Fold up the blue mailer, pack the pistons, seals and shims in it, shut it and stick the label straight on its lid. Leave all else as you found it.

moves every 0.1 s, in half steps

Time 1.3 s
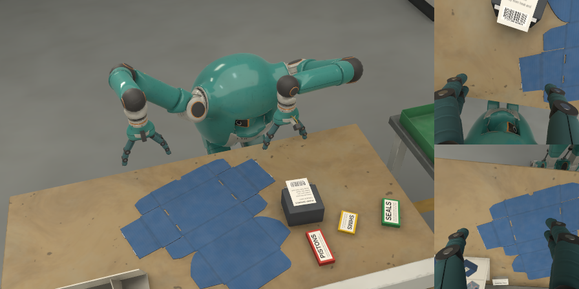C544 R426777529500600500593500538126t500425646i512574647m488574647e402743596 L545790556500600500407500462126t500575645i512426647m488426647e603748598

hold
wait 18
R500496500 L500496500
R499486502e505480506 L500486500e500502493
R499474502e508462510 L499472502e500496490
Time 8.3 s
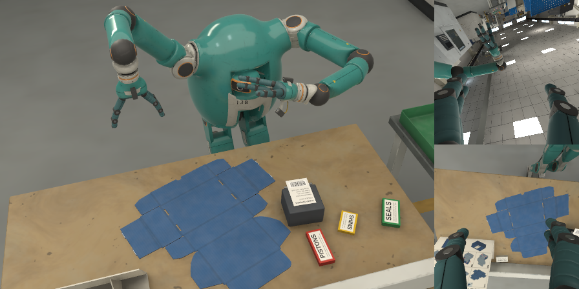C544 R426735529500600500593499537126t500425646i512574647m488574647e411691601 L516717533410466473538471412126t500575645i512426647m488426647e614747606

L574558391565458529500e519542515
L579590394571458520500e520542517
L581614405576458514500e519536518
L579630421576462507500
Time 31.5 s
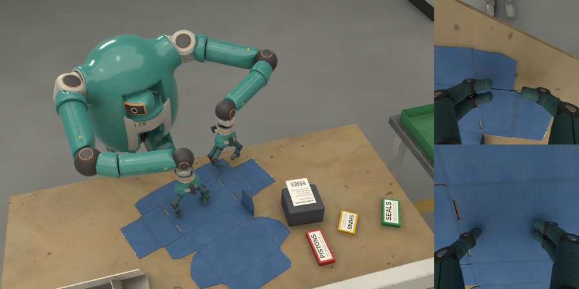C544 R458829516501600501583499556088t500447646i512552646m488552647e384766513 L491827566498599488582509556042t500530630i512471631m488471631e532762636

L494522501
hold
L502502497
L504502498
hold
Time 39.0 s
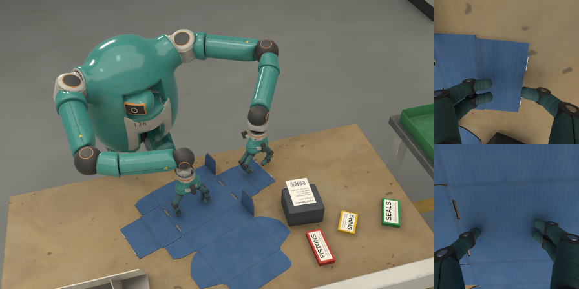C544 R459829516501600500582499557089t500446646i512553646m488552646e384765513 L521827557498599487582509556043t500531629i512471631m488471631e533751635

L517538504502502501500
L510530502
Rt500504500 L506526502
L502516497
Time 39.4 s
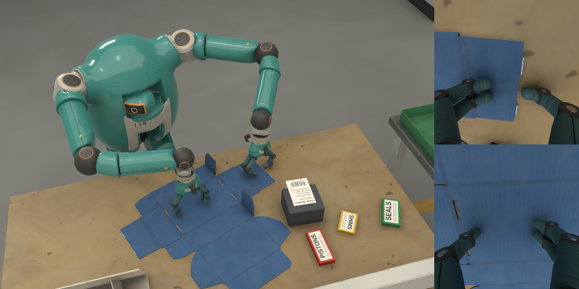C544 R459829516501600500583499556089t500446646i512553646m488552646e384765513 L523832558498599487583509556043t500530628i512470630m488471631e533753636

Lt500500501
Ri500501501
hold
Lt500500502
Rt500504501i500500502 L496510495
L491508489i500501502
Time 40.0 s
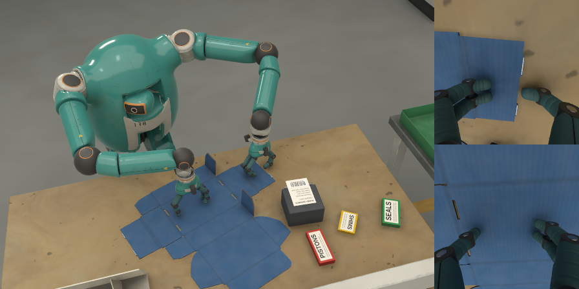C544 R459829516501600500582499556089t500446645i512553646m488552646e384765513 L523832558498599487583509556042t500531629i512471630m488471631e533754635

R500528500t500505501 L489508488
R500528500 L491508491500498503500t500499502i500499502
L495504494495500511500t500499502i500497502
Ri500500501 L495500497488500521500
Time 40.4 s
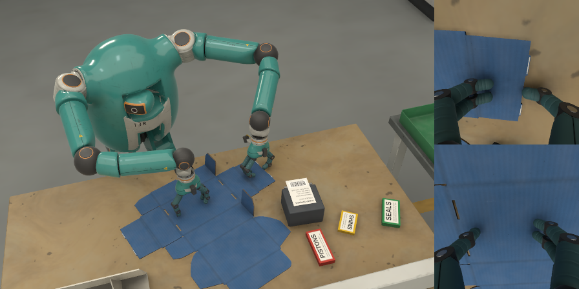C544 R459829516501600501582498557090t500446645i512553647m488552646e384765513 L521831556496599487582511556043t500532630i512472631m488471631e533754635

L497498498482500526500i500499500
L498496499482500529500t500497501i500500499
Rt500506500 L498494499482500529500t500496501
L497492498483500527500t500496500
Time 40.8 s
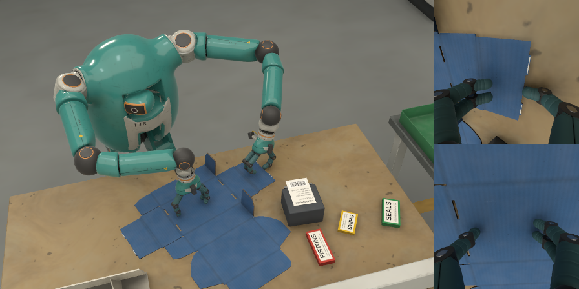C544 R459829516501600501582499557090t500446645i512553646m488552646e384765513 L521829556478594474578533553045t500533631i512471631m488471631e534756643

L497492498484500526500t500495499
Rt500507501 L498490496483500527500
L497488498482500526500t500494498e502512526
Ri500499502 L495484497481500528500t500493498e500512524
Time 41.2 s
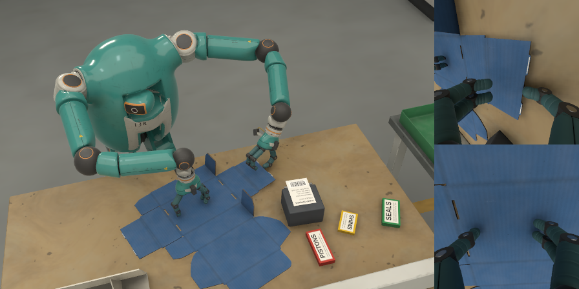C544 R459829516501600501582499557090t500446645i512553646m488552646e384765513 L522826557463585464571551548045t500533631i512471631m488471631e535758649

L493476495478500536500t500493498
L490470493473500542500t500493498
L482464487474500541500t500493498
L474460482479500534500
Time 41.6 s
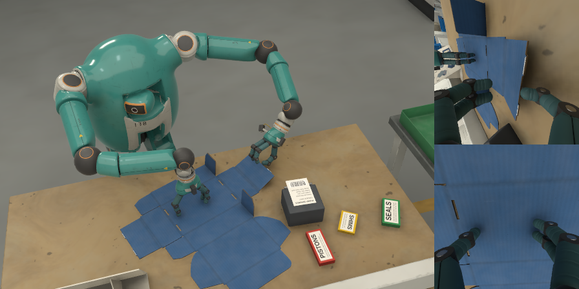C544 R459829516501600501582498557089t500446645i512552647m488552646e384765513 L522820557446569452557572539041t500530629i512471631m488471631e534764655

L459466471488502521500
L448476463498502506500
Rt500507500 L441468459509500487500t500503504e505464472
L441458462518500474500t500506505e507438461
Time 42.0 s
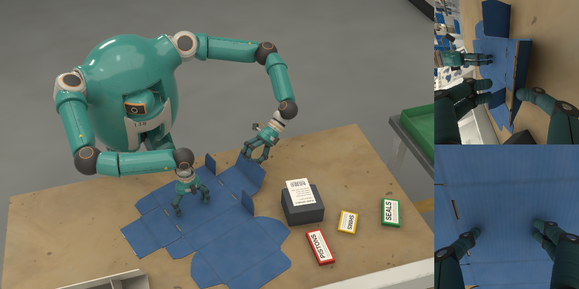C544 R459829516501600501582498557089t500446645i512552647m488552646e384765513 L512811550441563449552578535036t500524627i512471631m488471631e534762652

Rt500507501 L449446462521500470500t500506504e503432453
Ri500499501 L450452463519500472500t500504502e497444444
L445460459517500475500t500503502e491452435
L442470457516500477500t500502500
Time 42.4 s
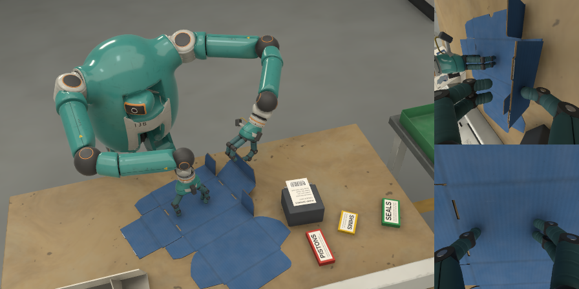C544 R459829516501600501582499557089t500447646i512553647m488552646e384765513 L501801543456580459566560545042t500530631i512471631m488471631e534749640

L440478456515500479500
L440486456514500480500
L454490465511500484500
L468492475508500489500t500499499
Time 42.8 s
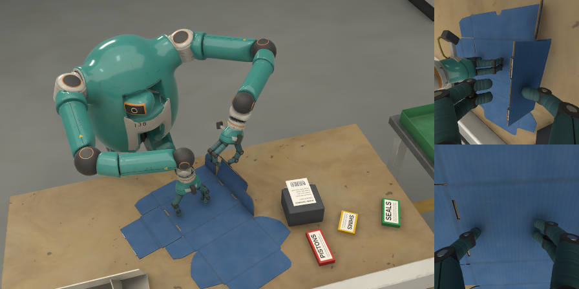C544 R459829516501600501582499557089t500447646i512553646m488552646e384765513 L489797534469589468574544550044t500532631i512471631m488471631e529743624

L485498487505500493500t500498499
Ri500498501
L502502497
Rt500506500
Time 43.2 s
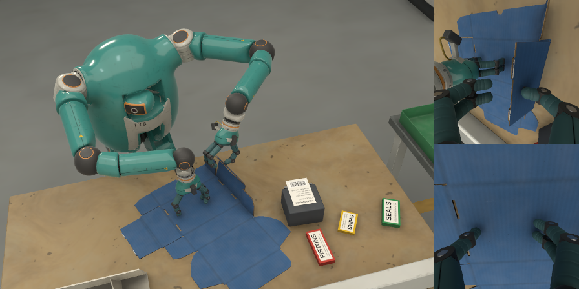C544 R459829516501600500582499557089t500447646i512553646m488552646e384765513 L487796533471591469576541551043t500531630i512471631m488471631e528742621

L504500498502500501500t500498500
L509484501506500495500t500498499
L514466505510500485500
Rt500506501i500498502 L515456506514500480500e484452481
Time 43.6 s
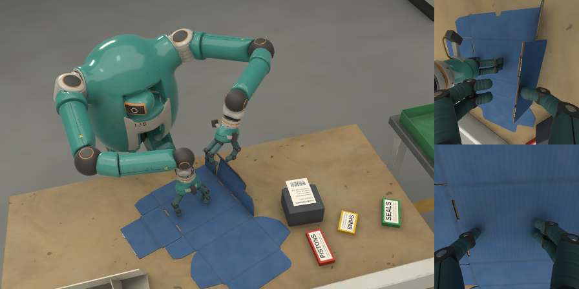C544 R459829516501600501582499557089t500447645i512553646m488552646e384765513 L488792534476593473578535552042t500530629i512471631m488471631e527739620

R498526499t500502501i500501502m500504501 L515458506514498480500t500503500i500496501m500496501
R498514499t500501501i500502502 L510468502511488488500t500507507i500488512m500487512
R500500500t500500501m500503500 L504486498508476496500t500517516i500481516m500481516
R500486500t500499500i500503501 L496508492507464500500t500523515i500483512m500483512
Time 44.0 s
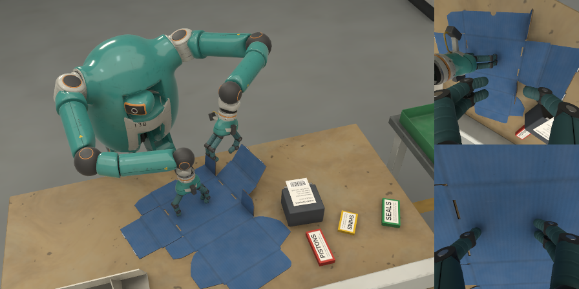C544 R459828516501600501582499557090t500447646i512553648m488556647e384765512 L490785535487597479575524562061t500537636i512459641m488459641e524732617

R500474500t500504500i500498500m500497500 L490526490509454501500
R498468499t500511496i500492499m500489500 L488540489510448502500i500493501m500493501
R497470498m500488500 L489550488510446502500m500495501e483506471
R495470487501500498500t500507495i500491497m500489496 L491554489510446502500
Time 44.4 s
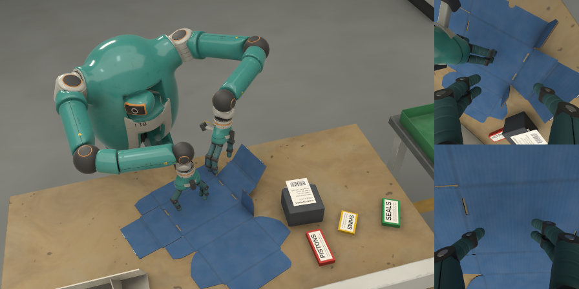C544 R458822516500600500583500556075t500456644i512549647m488548647e384761512 L488792533493598482547519586091t500555646i512448646m488447646e521732611

R491472474t500504496i500489491m500489489 L489552488509444501500
R485494455501502496500t500507492i500488487m500487484 L488552489512444501500
R481514440499502494500t500511489i500488487m500489488 L489550488512444501500
R477524435499500494500t500509494i500500501m500501502 L489548488510444502500
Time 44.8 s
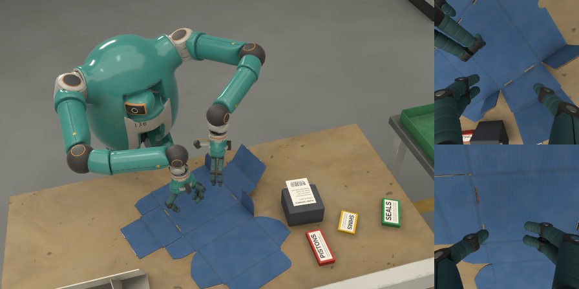C544 R456819509503600500583498556055t500462637i512535637m488533634e379760510 L486801531497599487512513598092t500555646i512446646m488446647e517736604

R475520434499500492500t500506499i500498502m500499503 L491548489509444501500e480514469
R475516434497502493500t500496501i500497496m500497497 L492546490509446501500
R476514437499502494500t500496498i500497493m500497494 L490548490509448501500
R480510442499500494500t500499496i500499495m500499496 L490552490509452501500
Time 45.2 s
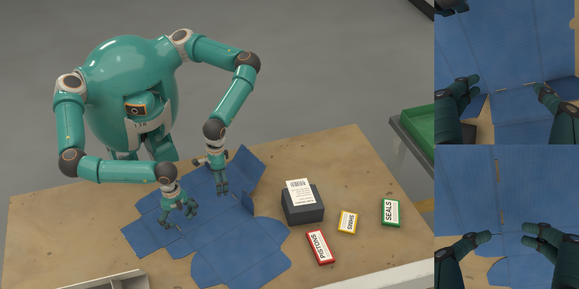C544 R451822492509600498583494555046t500466633i512530632m488530632e372762508 L484813528500600495467505594092t500555646i512446646m488446647e513739598

R479514449t500503497i500503500m500499499 L493558493509458501500
R480514455498500499500t500505499i500498500m500494498 L496554495506470502500
R484514460t500499500i500498499m500499500 L497546498503482500500
R488516465500498497500t500502499i500495498m500498499 L498540499503492500500
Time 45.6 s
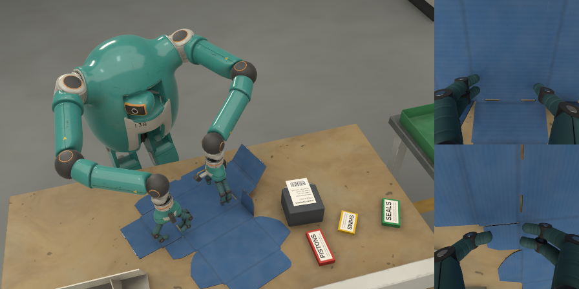C544 R446825482510599498583493555042t500470630i512530631m488527630e370763508 L483824527500600500445500584092t500555646i512446646m488446647e510746594

R491518472t500500499i500499499m500502500 L498532499502496501500
R492518477m500502500 L498528499e495510497
R493520483 L500522500
R493522485 L499524502
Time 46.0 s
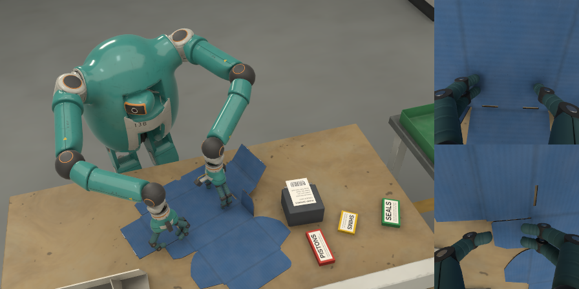C544 R444828477512599498582491556042t500470629i512529630m488529630e370764509 L483827526501600499443502582091t500555645i512447646m488447646e509748593

R496522488
R500518490 Li500498500
R500516493 Li500498501m500498501
R502514494498500499500
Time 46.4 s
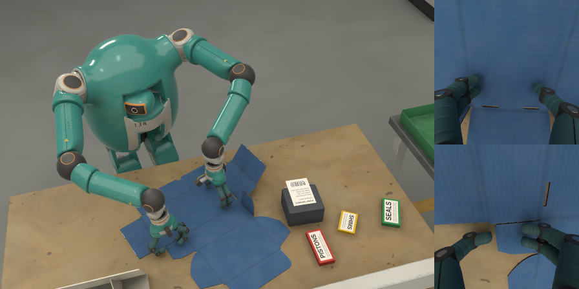C544 R444833476512599498582491556042t500470629i512529630m488529630e370767509 L483827526501600499443502582092t500556645i512447646m488447646e509748593

R501512496e498498499
R502508497 Li500497501m500497501
Ri500500501
Rt500500501
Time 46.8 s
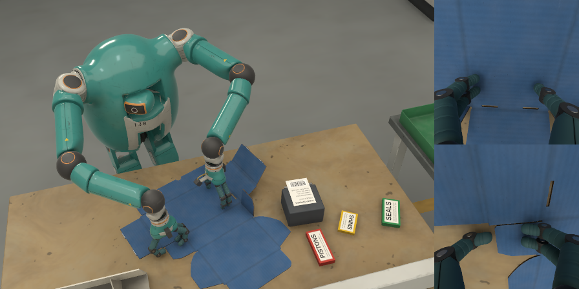C544 R444834475512599497582491556042t500470629i512529630m488529630e370766509 L483827526501600498443502582092t500555645i512447647m488447647e509748593

hold
R501506498i500500502 Lm500497500
R507506505 L501526498i500497500
R512506511 L504528498
R514506512 Lt500500501i500496500
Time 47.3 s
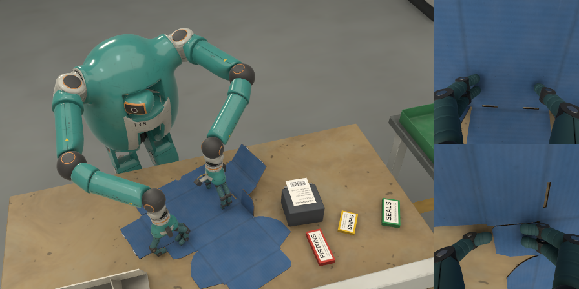C544 R445833477512599497582492556041t500470629i512527630m488529630e371766509 L483827526501600498443502582092t500556645i512448647m488447647e509748593

R511506505503500500500i500503502 Lm500495500
R509502504509498491500 Li500495500
R506498502514498480500i500505502 Li500494500m500494500
R503494502518500474500t500500501i500500501 Lt500498501
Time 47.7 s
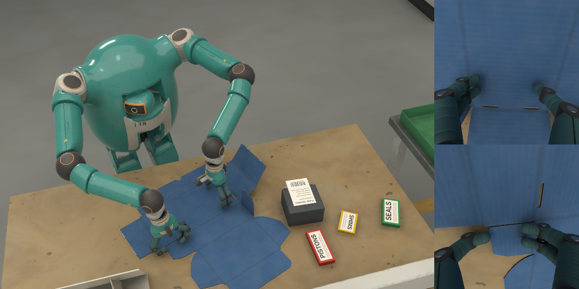C544 R445833477518598502581484556045t500467630i512529632m488529630e369767509 L483827526501600498443502582092t500556646i512448647m488448646e508748593

R503492502519500472500t500502500i500496499m500498500 Li500493500m500493500
R503492500518500474500t500505499i500493497m500497499
R503490500517500475500t500508498i500493497m500495499 Li500492500
R503488500517498475500t500504499i500503500m500501501 Lm500492500
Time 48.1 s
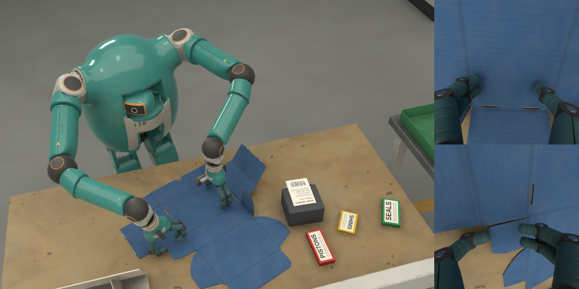C544 R445830477534593512578465552043t500466630i512525630m488527630e362770509 L483827526501600499443501582091t500556646i512448647m488447647e509748593

R506488499518498474500t500504499 Lt500498500i500492500
R506484499518500474500t500504499m500503501 Li500492500
R507482500517500475500t500505499 Li500492500
R510478502518500478500t500506499 L503530500i500492500
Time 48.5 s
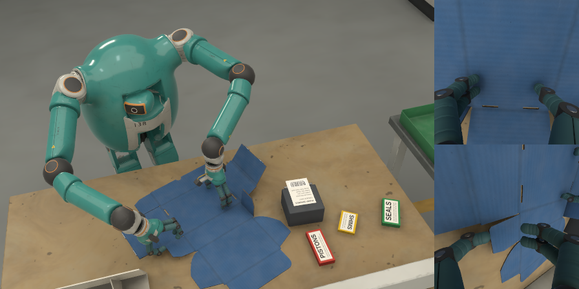C544 R445826477552582524568444547045t500467630i512529631m488529631e357774509 L483827526501600498444502583092t500556646i512446647m488446647e509748593

R517472507515498481500t500506499 L503530500503500502500m500493500
R526464516509498487500t500506499
R539458525t500506500
R554462535498500503500e519476494 Li500492500m500501500
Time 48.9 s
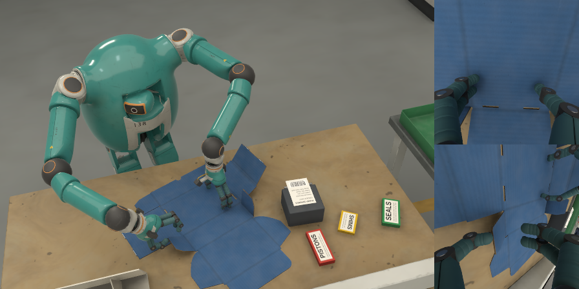C544 R448818479559576529563435543040t500472627i512529631m488529631e357773509 L483827526501600498444502583096t500556645i512446647m488440647e509748593

R562474541494500513500e535468492 Lt500495500i500499500m500501500
R568490545488500521500t500498504 Lt500492501i500504501m500505501
R570508546484500526500t500496504 Lt500490501i500506501m500506501
R566522541482500526500t500495504 L502528501
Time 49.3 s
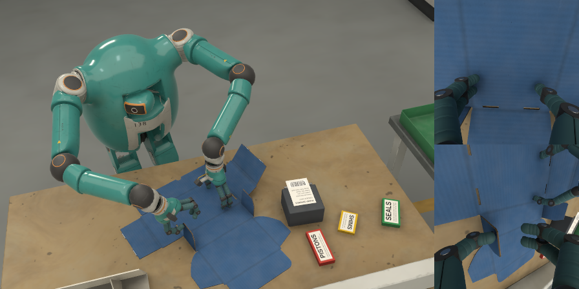C544 R461815488547585522571449548038t500474629i512529631m488529631e367767508 L483827526500600498444502583096t500557645i512447646m488441647e509748593

R561532535483500525500t500496502 Lt500490501
R553548529483500525500t500497501
R544558524483500525500t500497500 Lt500491501i500504501m500504501
R532558517485502521500
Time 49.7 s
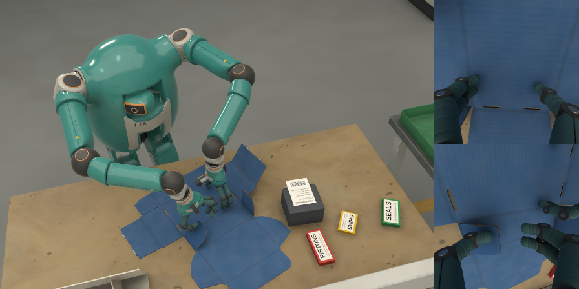C544 R472824495530595510579469554042t500470631i512529631m488529631e384766513 L483827526501600498443502582095t500557645i512447646m488442647e509748593

R522546510489500516500t500499499 Lt500492501i500503501
R510502502495498511500 Lm500503501
R503452500501496506500 Lt500493501
R497412500512490504500 Li500502501
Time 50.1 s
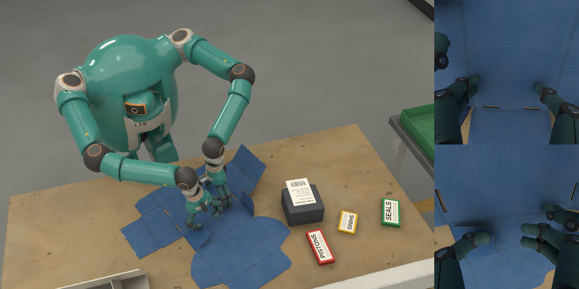C544 R474824497521598506580479556043t500469630i512529631m488529631e391764515 L483827526501600498443502582095t500557645i512448646m488442647e509748593

R489392505521482505500t500501500e513440499
R465400512524480504500
R437426517520484502500
R419474519509496501500 Lt500494501
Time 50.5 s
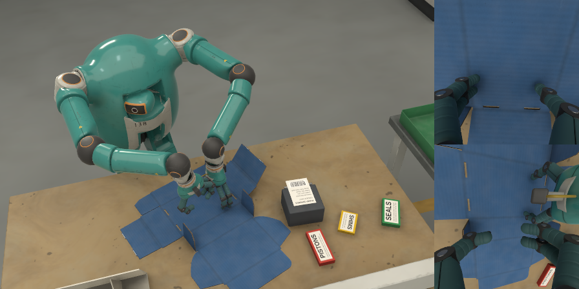C544 R466803500518596523573472562042t500469630i512529631m488529631e387754512 L483827526500600498443502582095t500557645i512448646m488442647e508748593

R410512520498508499500
R402536525492514497500
R394548526488516496500
R388558527487518498500e367512495
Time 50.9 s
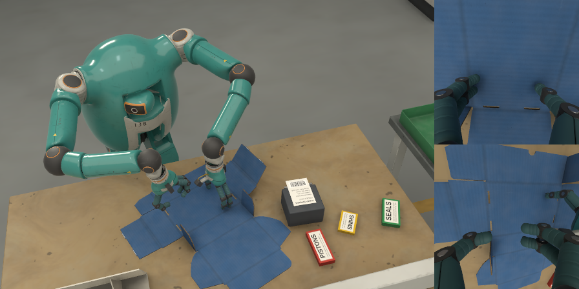C544 R445808505521597515578474557042t500469630i512529631m488529631e359759507 L483827526501600498443502582095t500557645i512448646m488442647e509748593

R391560531486516500500
R400560535486510502500
R416556537488504506500
R434552532490500510500
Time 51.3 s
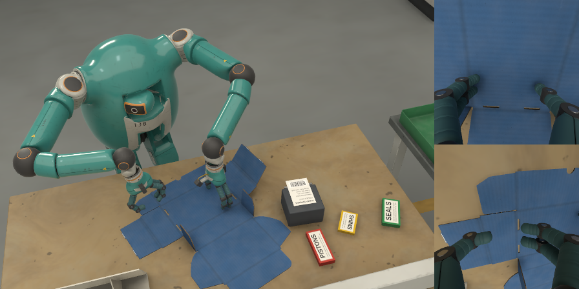C544 R423820513521598502583482553042t500469630i512529631m488529631e337760509 L483827526501600498443502582095t500557645i512448646m488442647e509748593

R454550527494496513500
R472548519496496512500
R485542511497496508500
R493536507499498504500
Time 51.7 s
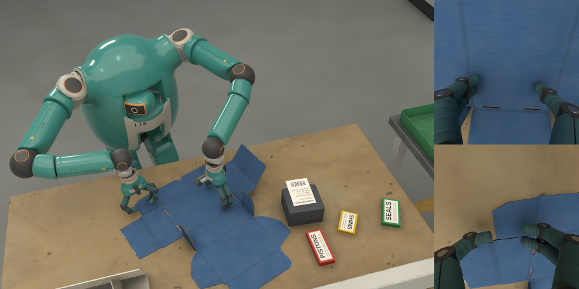C544 R415830517513599498583490556042t500469630i512529631m488529631e334763510 L483827526501600498443502582095t500557645i512448646m488442647e509748593

R499532502500498503500
R500524497
hold
hold
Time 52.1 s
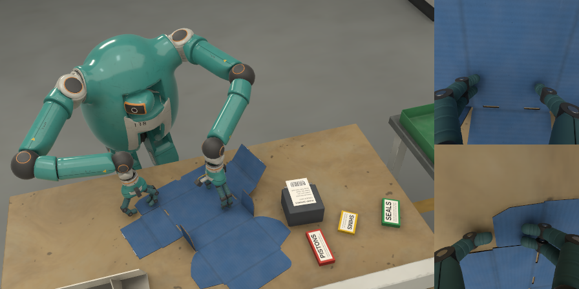C544 R415833518513599497582491556042t500470629i512530630m488529631e334764510 L483827526500600498443502582095t500557645i512447646m488441647e508748593

R508510503 L502528501
R515504506 L502530497
R515504506
R510504502501500498500i500501502
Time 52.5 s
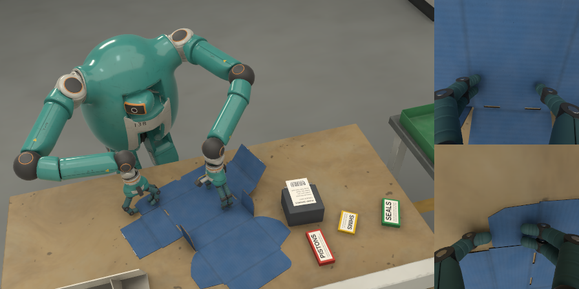C544 R416833519512599497582492556043t500468629i512528630m488529631e336765509 L483827525501600498443502582095t500558645i512449646m488443647e508748593

R509500501507500490500 Li500500501
R507496500514500480500 Lt500494501i500499500m500500501
R504492498518498474500t500504501
R504490498519498472500t500505500i500500499 Lt500495501m500499500
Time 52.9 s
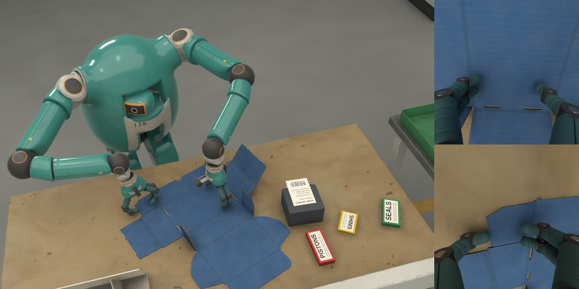C544 R417831519523597505581478555046t500466630i512529632m488529631e330764511 L483827525501600498443502582095t500558645i512449646m488443647e508748593

R504490498519500472500 Li500498501
R504490498518500474500t500506499 Lt500496501
R504488498517500475500t500507498
R506486499517498475500
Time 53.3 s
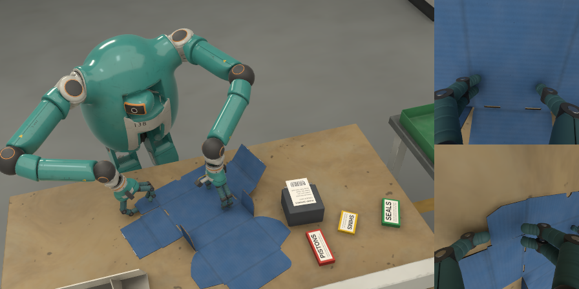C544 R416829519540590516575458551045t500466631i512529631m488529631e320763515 L484827525501600498443502582095t500559645i512450646m488444647e508748593

R506484499518498474500t500508498 Li500497500
R507480500518500474500t500508498
R510476502516500477500t500508498
R517470504514500480500t500508498
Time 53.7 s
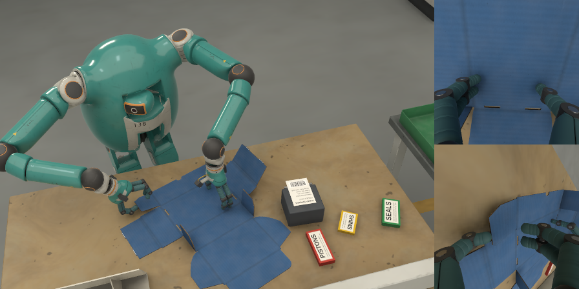C544 R416825519553581525567442546043t500469630i512529631m488529631e313763518 L484827525501600498444502583095t500559645i512449646m488443646e508748592

R527462514510500485500 Li500497501
R537458521505500493500e514488490
R550462530498500503500t500502502
R560470537494500513500t500499503
